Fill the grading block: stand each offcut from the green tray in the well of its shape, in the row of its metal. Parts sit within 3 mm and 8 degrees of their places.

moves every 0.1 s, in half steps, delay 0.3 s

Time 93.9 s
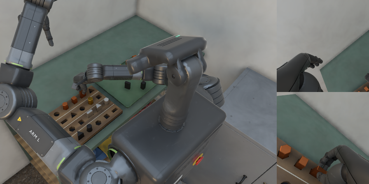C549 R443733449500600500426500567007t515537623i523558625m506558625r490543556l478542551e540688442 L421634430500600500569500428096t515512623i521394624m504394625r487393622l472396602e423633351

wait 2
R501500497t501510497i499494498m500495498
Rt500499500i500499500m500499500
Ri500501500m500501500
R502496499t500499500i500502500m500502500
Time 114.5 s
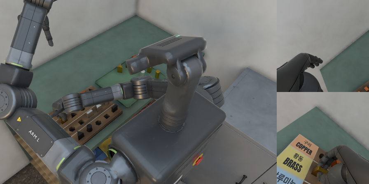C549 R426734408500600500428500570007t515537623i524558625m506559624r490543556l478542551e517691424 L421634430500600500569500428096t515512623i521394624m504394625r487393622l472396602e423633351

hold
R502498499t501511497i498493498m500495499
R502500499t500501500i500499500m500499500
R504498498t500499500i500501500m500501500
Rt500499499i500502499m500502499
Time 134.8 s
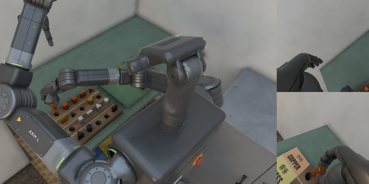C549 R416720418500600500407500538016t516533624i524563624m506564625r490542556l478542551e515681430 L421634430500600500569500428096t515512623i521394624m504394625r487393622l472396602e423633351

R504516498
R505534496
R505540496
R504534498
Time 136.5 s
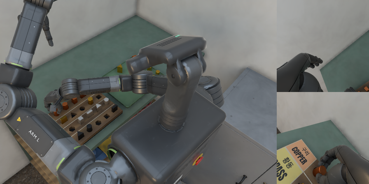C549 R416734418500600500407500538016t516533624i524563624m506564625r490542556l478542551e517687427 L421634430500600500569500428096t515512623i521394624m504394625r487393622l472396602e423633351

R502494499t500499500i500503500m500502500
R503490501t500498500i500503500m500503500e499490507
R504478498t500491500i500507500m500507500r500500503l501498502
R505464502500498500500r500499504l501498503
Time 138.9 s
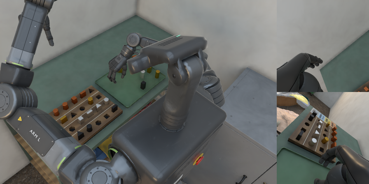C549 R491724468499600500423499436037t515521625i524573626m506573625r490540566l479539559e575676453 L421634430500600500569500428096t515512623i521394624m504394625r487393622l472396602e423633351

R589514508499484498500
R568518504500486500500
R542518501500490500500
R524514500499494498500
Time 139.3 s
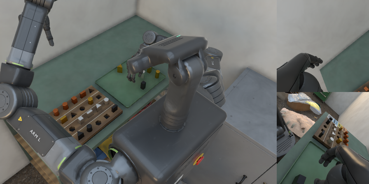C549 R516726472500600500434500425037t515521625i524573626m506573625r490540566l479539559e593670451 L421634430500600500569500428096t515512623i521394624m504394625r487393622l472396602e423633351

R510506498
hold
hold
R499498498
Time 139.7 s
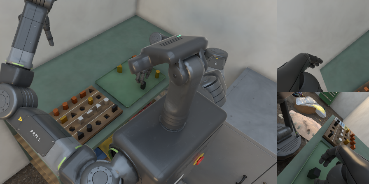C549 R522729473500600499438499421037t515521625i524573626m506573625r490540566l479539559e596670450 L421634430500600500569500428096t515512623i521394624m504394625r487393622l472396602e422633351

hold
R499500498t500504500i500496500m500497500
R498514496502498499500t500510500i500490500m500492500
R498526496m500491500
R498528496t501508498i499496499m500496499r500500499
R501518497t500502500i499497500m500499500r501500500
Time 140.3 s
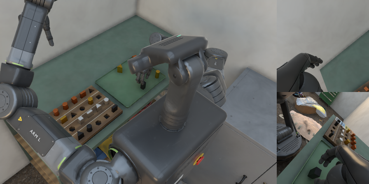C549 R522730473500600500438500421033t515523625i524571626m506571625r490540566l479539559e595671450 L421634430500600500569500428096t515512623i521394624m504394625r487393622l472396602e422633351

R501508497i500498500m500499500
Rt500509497i499493498m500494498r500500499l500500499
Rt502520493i499489496m499490496r500500497l500500497
Rt503523491i498488496m499489496l501500497
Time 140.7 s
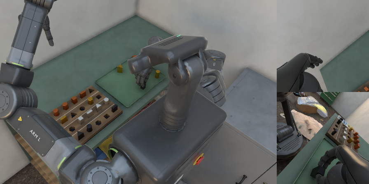C549 R522735472500600500439500421019t515530624i524564626m506565625r490540566l479539559e594673449 L421634430500600500569500428096t515512623i521394624m504394625r487393622l472396602e423633351

Rr500500497
Rt502523491i498488496m500489496r500500497l501501498
R499494498l500500498
R499488498t502522492r500500497l500500498
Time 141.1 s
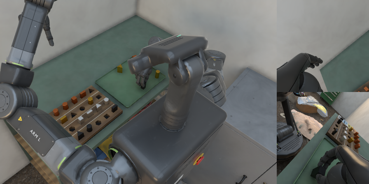C549 R522735472500600500439500421015t515532624i524562625m506563625r491540563l479539557e594673449 L421634430500600500569500428096t515512623i521394624m504394625r487393622l472396602e423633351

R499474498t502521492m499490496r500500497l500500498
R500456496501502502500t502520493i498489496l500501498
R498442495501512502500t501519493m499491496r499501498l500501498
R492434493500524500500t501518494
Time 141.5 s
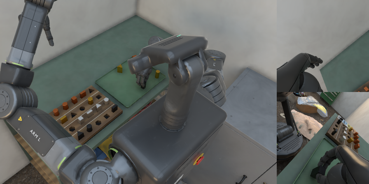C549 R522733473500600500439500421015t515533624i524562625m507563625r491540559l479540554e595672450 L421634430500600500569500428096t515512623i521394624m504394625r487393622l472396602e422633351

R478440486500532500500i499490497r500501499l500501499
R463450477500536500500r500501499l500501499
R451468469500538500500e509486500
R442482465500540500500
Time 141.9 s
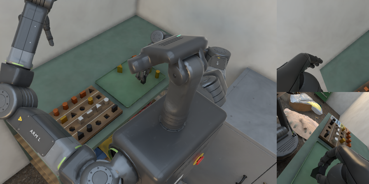C549 R520721471500600500428500431015t515532624i523562625m506563625r490541557l478541552e599668449 L421634430500600500569500428096t515512623i521394624m504394625r487393622l472396602e422633351

R441492461500542500500m500492497r500501499
R442496460500540500500
R446496459499540503500t501518494r500502499
R447496456501540502500
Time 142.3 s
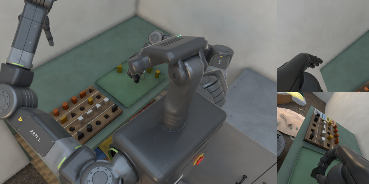C549 R510717466501600500413501451015t515532624i523562625m506563625r490541557l478542551e600666449 L421634430500600500569500428096t515512623i521394624m504394625r487393622l472396602e422633351

R450498452500540500500t501517494i499491497
R451496450500540500500
R454496446500540500500
R457496445500542500500
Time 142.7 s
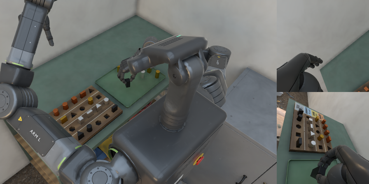C549 R498718456501600500402501482016t515532624i524562625m506563625r490543556l478542551e597668450 L421634430500600500569500428096t515512623i521394624m504394625r487393622l472396602e423633351

R460496441500542500500
R463496442500540500500
R465498441501540502500
R467498438500542500500
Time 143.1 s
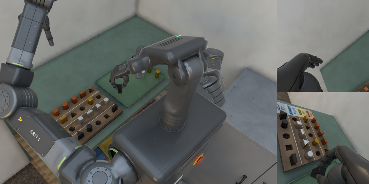C549 R489717444501600500401501511015t515532624i524562625m506563625r490543556l478542551e590673451 L421634430500600500569500428096t515512623i521394624m504394625r487393622l472396602e423633351

R470498434500542500500
R473500435500540500500
R476504436500540500500e420542484
R477506440500538500500
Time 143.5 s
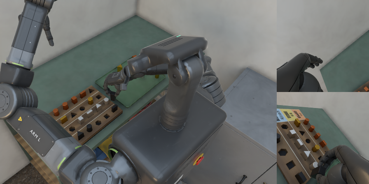C549 R482718432500600500408500540015t515532624i524562625m506563625r490543556l478542551e577683450 L421634430500600500569500428096t515512623i521394624m504394625r487393622l472396602e423633351

R483504453502532499500
R490506469502522499500
R495504485500512500500
hold
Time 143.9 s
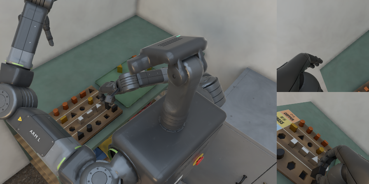C549 R477719420500600500422500563015t515532624i524562625m506563625r490543556l478542551e562691445 L421634430500600500569500428096t515512623i521394624m504394625r487393622l472396602e423633351

hold
R502496499t502518494m499491496
R502500499
R499516498500508500500
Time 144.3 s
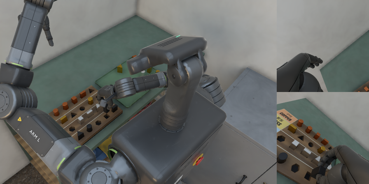C549 R477720418500600500426500567015t515532624i524562625m506563625r490543556l478542551e559693444 L421634430500600500569500428096t515512623i521394624m504394625r487393622l472396602e423633351

R499534498502516499500
R500540496502512499500
R501536497
R502530499
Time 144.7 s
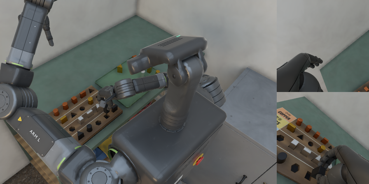C549 R476722419500600500429500570015t515532624i524562625m506563625r490543556l478542551e559694443 L421634430500600500569500428096t515512623i521394624m504394625r487393622l472396602e423633351

R502524499
R501520497
R501514497
R501510497
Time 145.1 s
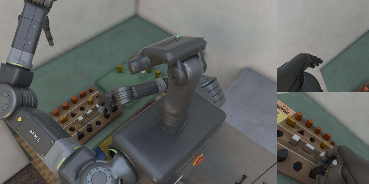C549 R476731419501600500431500572015t515532624i524562625m506563625r490543556l478542551e561698440 L421634430500600500569500428096t515512623i521394624m504394625r487393622l472396602e423633351

R500504500
hold
R501498497
hold
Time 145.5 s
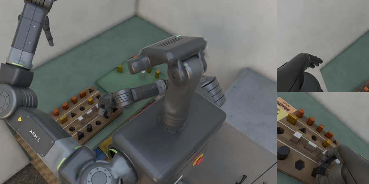C549 R476734418500600500431500572015t515532624i524562625m506563625r490543556l478542551e561699439 L421634430500600500569500428096t515512623i521394624m504394625r487393622l472396602e423633351

hold
hold
hold
R499496498
